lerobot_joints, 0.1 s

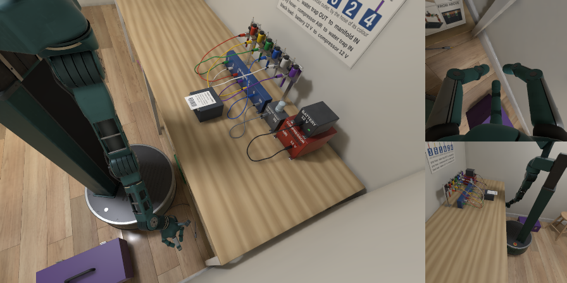R joints 60 19 33 47 -53 12, 360 -335 373, 37 -48 -80, -44 -84 30, 30, tips 0 -23 152, 20 12 153, -21 12 153. Torso joints 445. Base. Camera 441 -419 1432, 3 55 -84, 99 9 9
{"j1.pos": 60.2, "j2.pos": 19.1, "j3.pos": 32.5, "j4.pos": 46.6, "j5.pos": -53.2, "j6.pos": 11.5, "grip.pos": 21, "thumb_x.pos": 0.0, "thumb_y.pos": -23.5, "thumb_z.pos": 152.3, "index_x.pos": 20.1, "index_y.pos": 11.6, "index_z.pos": 152.6, "middle_x.pos": -20.7, "middle_y.pos": 11.9, "middle_z.pos": 152.7, "t1.pos": 444.7, "forward.pos": 0.0, "left.pos": 0.0, "turn_left.pos": 0.0}

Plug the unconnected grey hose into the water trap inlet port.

{"j1.pos": 60.2, "j2.pos": 18.1, "j3.pos": 35.3, "j4.pos": 45.6, "j5.pos": -54.5, "j6.pos": 13.1, "grip.pos": 21, "thumb_x.pos": 0.0, "thumb_y.pos": -24.1, "thumb_z.pos": 152.0, "index_x.pos": 20.2, "index_y.pos": 11.6, "index_z.pos": 152.6, "middle_x.pos": -20.5, "middle_y.pos": 12.1, "middle_z.pos": 152.7, "t1.pos": 419.3, "forward.pos": 0.0, "left.pos": 0.0, "turn_left.pos": 0.0}
